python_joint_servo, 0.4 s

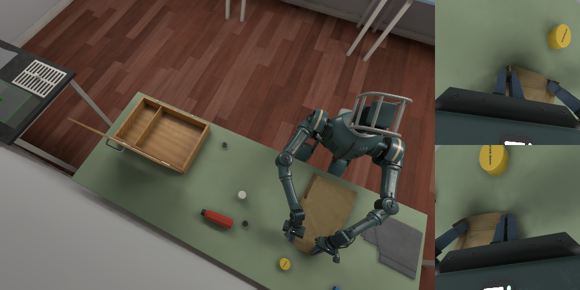R joints 89 17 -94 55 -95 54 43, 702 -83 821, 48 26 -84, 1 -96 -29, 4. L joints 86 11 -87 48 78 -59 -136, 707 52 822, 48 -22 -85, 1 -97 26, 8. Torso joints 245. Base. Camera 906 -432 2235, -36 -19 -91, -44 90 -1
right.servo_j([1.555, 0.302, -1.637, 0.955, -1.655, 0.935, 0.758])
right.gripper.move(0.004)
left.servo_j([1.507, 0.184, -1.511, 0.843, 1.355, -1.024, -2.370])
left.gripper.move(0.008)
torso.move(0.245)
base.move(0.000, 0.000, 0.000)

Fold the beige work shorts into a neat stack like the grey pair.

right.servo_j([1.552, 0.301, -1.637, 0.954, -1.656, 0.932, 0.757])
right.gripper.move(0.000)
left.servo_j([1.503, 0.180, -1.511, 0.837, 1.355, -1.021, -2.373])
